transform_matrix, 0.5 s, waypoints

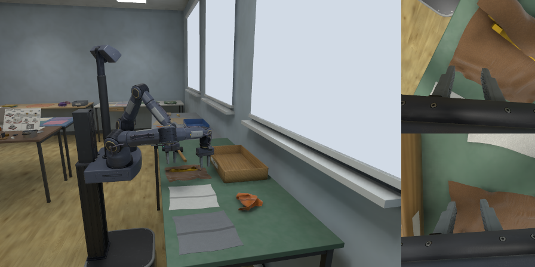R 593 -167 92, 0 0 -100, -96 -26 0, 38. L 379 -100 108, -1 -15 -99, 88 48 -8, 41. Base. Camera 312 -1622 688, 17 95 -25, 99 -17 0
right matrix: 0.263 -0.965 -0.005 0.593 -0.965 -0.263 0.002 -0.167 -0.003 0.004 -1.000 0.092; gripper: 0.038
left matrix: -0.483 0.876 -0.012 0.379 0.867 0.476 -0.147 -0.100 -0.123 -0.082 -0.989 0.108; gripper: 0.041
base: 0.000 0.000 0.000

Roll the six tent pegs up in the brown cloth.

right matrix: 0.026 -1.000 -0.003 0.594 -1.000 -0.026 -0.001 -0.168 0.001 0.003 -1.000 0.066
left matrix: -0.023 1.000 -0.004 0.379 1.000 0.023 0.006 -0.171 0.006 -0.004 -1.000 0.066; gripper: 0.038
